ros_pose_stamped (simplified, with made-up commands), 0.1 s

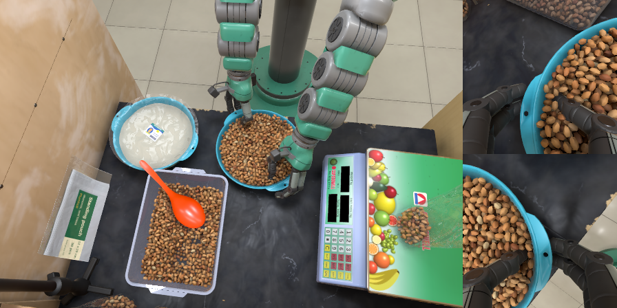R 670 -137 37, 28 3 -96, -79 -57 -24, 25, tips 0 -24 145, 12 19 146, -12 19 146. L 858 -15 39, 49 -28 -82, -76 -60 -25, 31, tips 0 25 145, 12 -25 147, -12 -22 146. Camera 1116 -62 832, -38 -10 -92, -14 99 -4
right_pose: {position: {x: 0.6705, y: -0.1374, z: 0.0372}, orientation: {x: -0.878, y: 0.458, z: -0.118, w: 0.078}}
right_gripper: {position: 0.0254}
right_thumb: {thumb_x: 0.0000, thumb_y: -0.0235, thumb_z: 0.1448}
right_index: {index_x: 0.0115, index_y: 0.0187, index_z: 0.1460}
right_middle: {middle_x: -0.0115, middle_y: 0.0193, middle_z: 0.1463}
left_pose: {position: {x: 0.8577, y: -0.0149, z: 0.0386}, orientation: {x: 0.843, y: -0.447, z: 0.299, w: 0.010}}
left_gripper: {position: 0.0314}
left_thumb: {thumb_x: 0.0000, thumb_y: 0.0251, thumb_z: 0.1449}
left_index: {index_x: 0.0115, index_y: -0.0246, index_z: 0.1467}
left_middle: {middle_x: -0.0115, middle_y: -0.0223, middle_z: 0.1464}

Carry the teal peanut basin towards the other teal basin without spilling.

right_pose: {position: {x: 0.6707, y: -0.1373, z: 0.0369}, orientation: {x: -0.878, y: 0.458, z: -0.117, w: 0.076}}
right_gripper: {position: 0.0439}
right_thumb: {thumb_x: 0.0000, thumb_y: -0.0327, thumb_z: 0.1451}
right_index: {index_x: 0.0115, index_y: 0.0280, index_z: 0.1463}
right_middle: {middle_x: -0.0115, middle_y: 0.0273, middle_z: 0.1473}
left_pose: {position: {x: 0.8577, y: -0.0147, z: 0.0371}, orientation: {x: 0.842, y: -0.448, z: 0.300, w: 0.006}}
left_gripper: {position: 0.0430}
left_thumb: {thumb_x: 0.0000, thumb_y: 0.0321, thumb_z: 0.1459}
left_index: {index_x: 0.0115, index_y: -0.0292, index_z: 0.1467}
left_middle: {middle_x: -0.0115, middle_y: -0.0287, middle_z: 0.1467}
